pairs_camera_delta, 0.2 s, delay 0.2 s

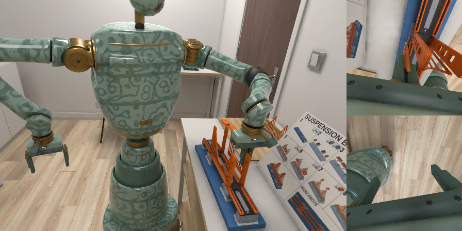R -492 202 862, -5 90 44, -91 13 -38, 110. L 250 161 755, -3 89 45, -99 4 -15, 4. Base. Camera 1376, 5 -90 -44

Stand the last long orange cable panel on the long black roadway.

R: position x=+0 y=+0 z=+0 | L: position x=-10 y=+0 z=+0 rotation rx=-0.4 ry=-0.3 rz=+0.5 grip=+2 | base forward=+0 left=+0 turn_left=+0.0
